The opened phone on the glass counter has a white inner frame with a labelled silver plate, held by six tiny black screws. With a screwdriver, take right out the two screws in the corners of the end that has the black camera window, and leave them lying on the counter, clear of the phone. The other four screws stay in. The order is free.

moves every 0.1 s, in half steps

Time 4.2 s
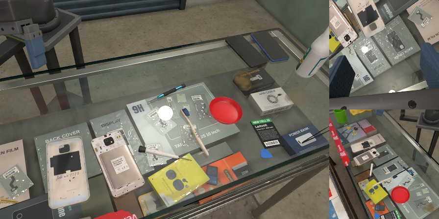C552 R439590337516587454402518499094

R500500500500500500486
R523506502506508494500
R555516504514522486500
R578524508522532483500
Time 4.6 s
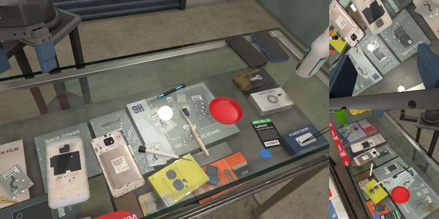C552 R447592337517589459404524511082

R583528512524534482500
R582528518523534484500
R581528520523536484500
R579528524523536487500
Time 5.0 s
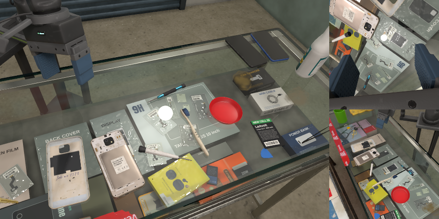C552 R464598341518594470414530541080

R577530528522534490500
R556522523516526494500
R526510509
R504502502502502499500
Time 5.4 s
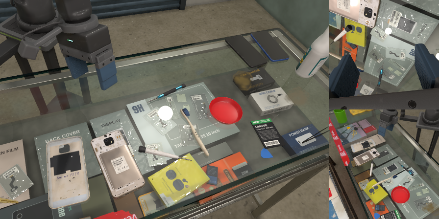C552 R474602345517595476422528556080

hold
R499498498500500500460
R508502502505516497460
R525508505512540492460
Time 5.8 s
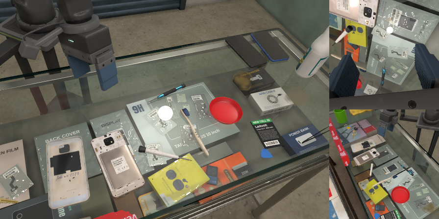C552 R475602345517596477428528563080

R536512507515554490500
R537512509515558490500
R536510510514560488460
R536512510514560488500
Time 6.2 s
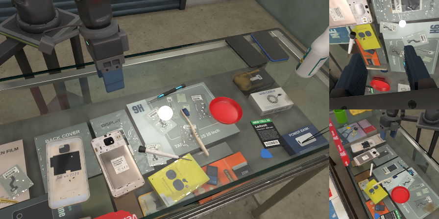C552 R483605347515597480464524590050

R537512509515560490500
R537512512516560492500
R538510513515560490500
R536512514513560491500
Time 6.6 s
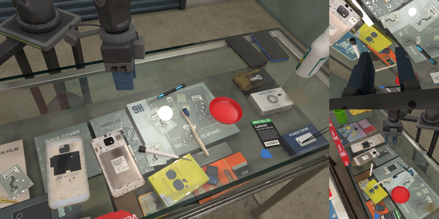C552 R491607349514598484508515599032

R536512514513560494500
R534512515513560494500
R534514515513560494500
R536514517513562494500
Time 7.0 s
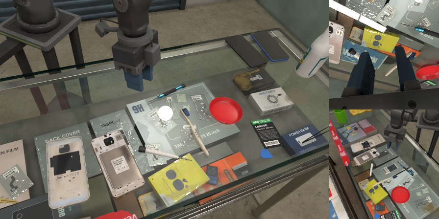C552 R499610352512599488551505586032

R534514518514562496500
R534512518512562497500
R534514518511562498500
R535514520509562496500
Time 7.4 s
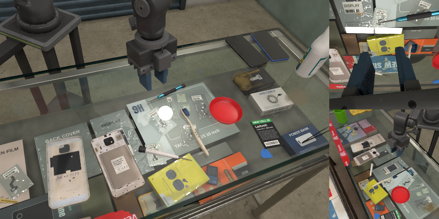C552 R506613356509599491584497554032

R533516521509562496500
R533516524511560498500
R533516524510560501500
R533516524508562502500
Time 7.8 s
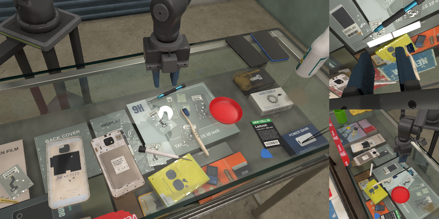C552 R513616361507600494599494511032

R530516523507562500500
R529516526507562500500
R529516526507562500500
R531516528506562501500
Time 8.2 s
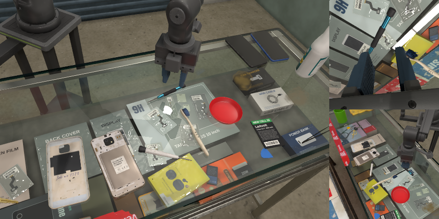C552 R520620367504600497594495465032

R528516527505562504500
R529518529505562504500
R527518530504564502500
R527518530504562502500
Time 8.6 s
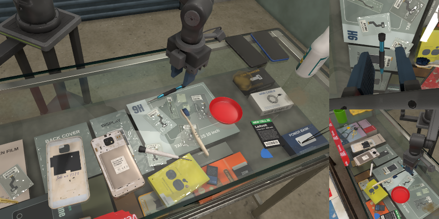C552 R526624373501600499568499426032

R519512521504546502500
R509506511501522502500
hold
hold
R500502500500498500492
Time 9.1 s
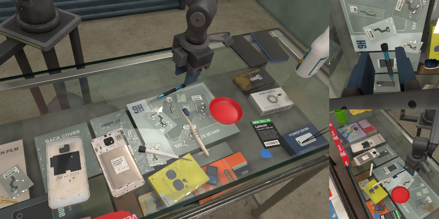C552 R528625375500600500556500417032

R499516498
R499530498500498500500
R499534498
R499528498
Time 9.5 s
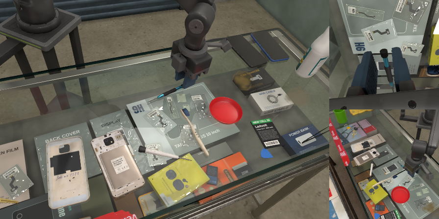C552 R528630375499600500557500418024

R497516499500498500500
hold
hold
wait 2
R502502499
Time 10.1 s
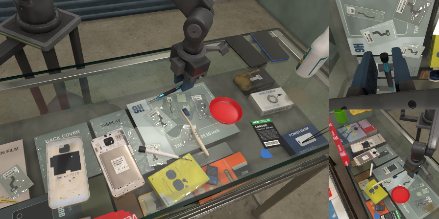C552 R527632375499600500557500418024

R503506501
R503508501500502500500
R503508501
R501506502
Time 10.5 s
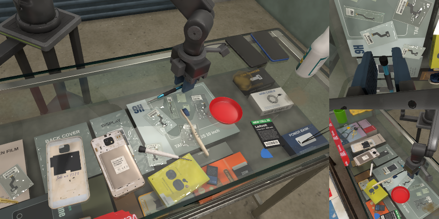C552 R528633375499600500557500418024

R501506502
R500506500
hold
R500504500
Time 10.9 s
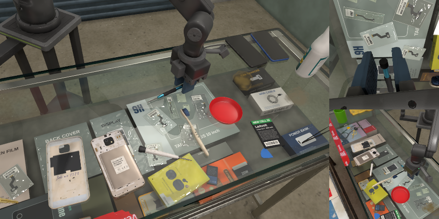C552 R528634375500600500557500418024

R500504500
R500504500
R500504500
R500500500
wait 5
R497500499
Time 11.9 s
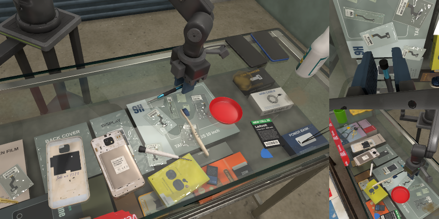C552 R528635375500600500557500418024

R494500499501500497497
hold
hold
hold
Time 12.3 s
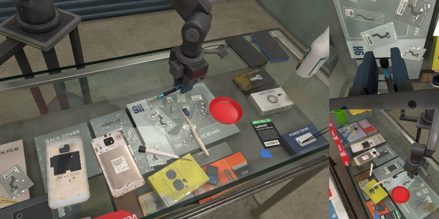C552 R527635375501600500557500418021

R500500500500500500497
hold
R500500500500500500497
hold
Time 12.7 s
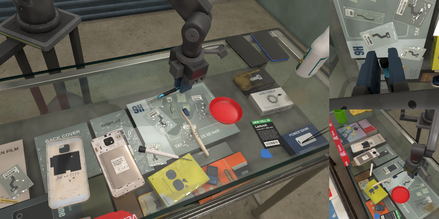C552 R527635375501600500557500418015

R500500500500500500497
hold
R500500500500500500497
hold
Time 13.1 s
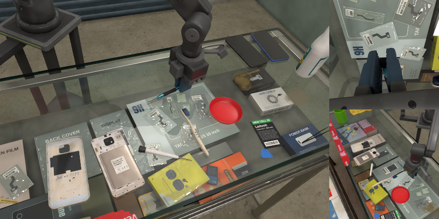C552 R527635375501600500557500418011

R500496500502500499500
R503480501506500491500
R506462501513502479500
R507446500522504468496
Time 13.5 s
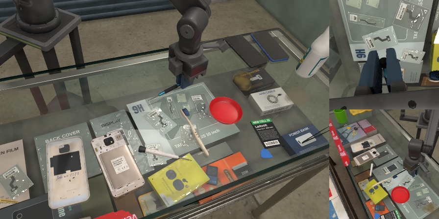C552 R528629375511599507556499417010

R505434497530506458509
R501432494533506452500
R497436492533506452500
R491442489531504453500
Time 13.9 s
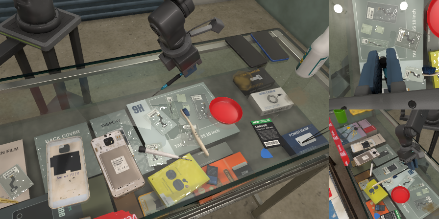C552 R528615374545585527552500415011

R486444486530504451500
R482452483530506451500
R479456483530506451500
R473464482529506449500
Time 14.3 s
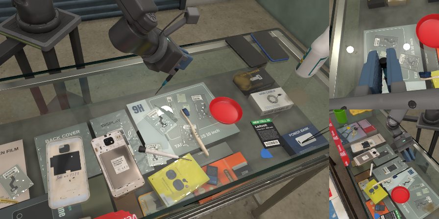C552 R524605370572556540548500412011

R468470481528506448500
R465478480528504448500
R465486480527504451500
R462494480526506449500
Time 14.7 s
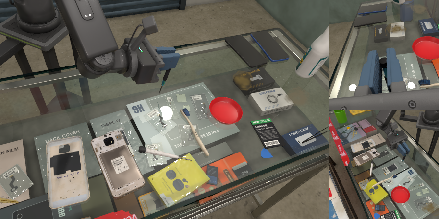C552 R516601366588517544545500410011

R461504481524506450500
R466512485521504459500
R476516489516502470500
R487512494509502484500
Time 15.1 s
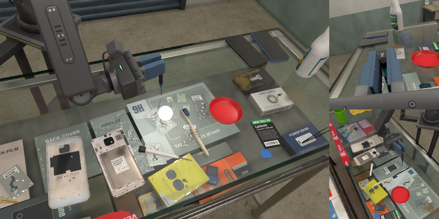C552 R509603363590486541541500409011

hold
hold
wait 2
R497506499
R492512496
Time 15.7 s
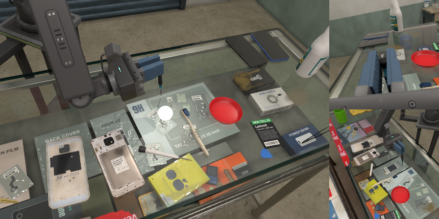C552 R509604363590486541541500409011

R478516488498498504500
R464516483496498508500
R458520480492500517500
R456524481487502528500
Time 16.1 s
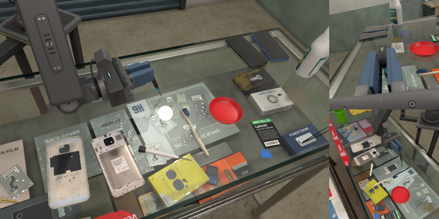C552 R502607360591493542542500409011

R459526482481500537500
R464528483478500543500
R471530486477500549500
R473530489478500551500
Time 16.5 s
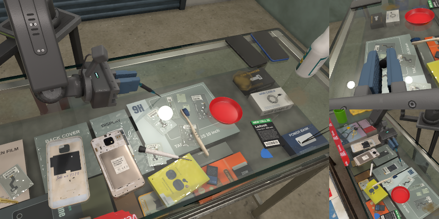C552 R494613356588526540542500409011

R479524490478500546500
R486520493481500539500
R492514496487500528500
R495508496493500514500
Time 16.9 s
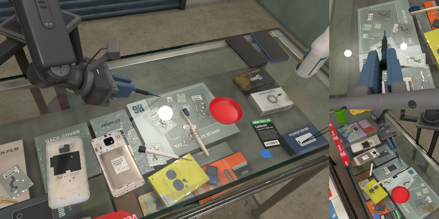C552 R491618354576555535542500409011

hold
hold
hold
R491468504496492522500
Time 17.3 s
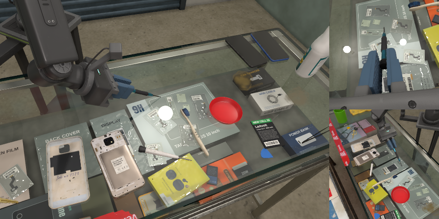C552 R490618354573558535542501409011

R480438506492484546500
R476442499485484560500
R476464489477490566500
R478474474470496566500
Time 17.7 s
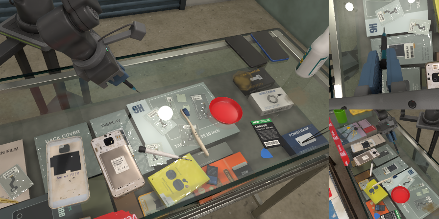C552 R485607353537588531548510413011

R483476461463502563500
R493488454457508555500
R500500454455510544500
R503504469472506526500
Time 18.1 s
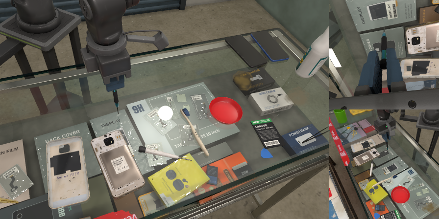C552 R484605344502600502541501409011

R502502489489502509500
hold
hold
R500506500
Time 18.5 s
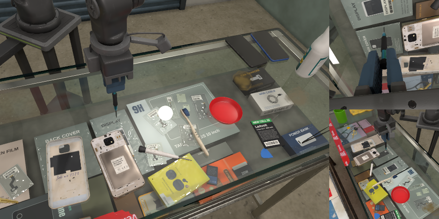C552 R484605344501600500541500409011

R500510500
R503514501
R504512502
R505516504
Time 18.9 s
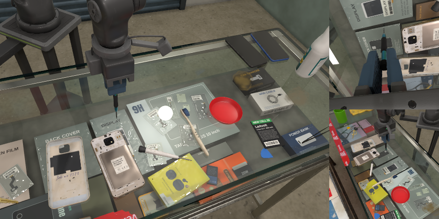C552 R485607344501600500541500409011

R504518502
R501520502
R499522503
R498520501
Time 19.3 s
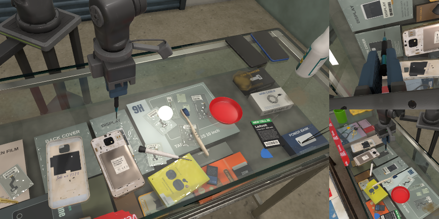C552 R485609344501600500541499409011

R498522501
R498520501
R498520501
R497520499
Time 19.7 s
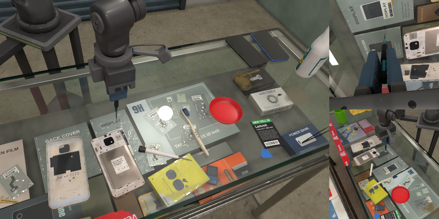C552 R485612344501600500541499409011

R497520499
R496520501
R496518501
R496518501
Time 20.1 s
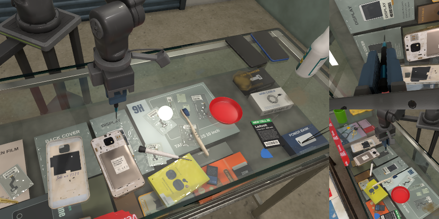C552 R484615344501600500541499409011

R496520501
R496520501
R497518499
R497514499
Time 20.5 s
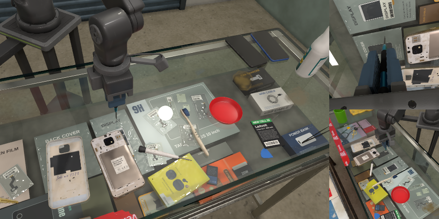C552 R484617343501600500541500409011

hold
hold
hold
R501488502500500500490
R502474499500506500500
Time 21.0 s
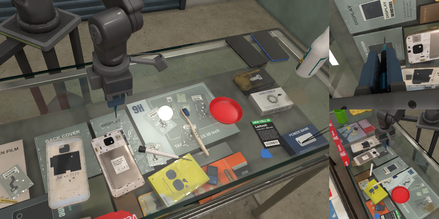C552 R484616344501600500541500409011

R504472485500538500500
R507482471501574502500
R508492466501590502500
R508498466500594500500
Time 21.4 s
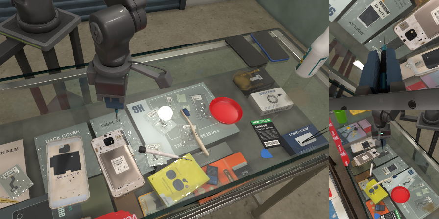C552 R485613338500600501489501401010

R508500466500594500500
R507500467500588500500
R504506481500556500500
R500512493
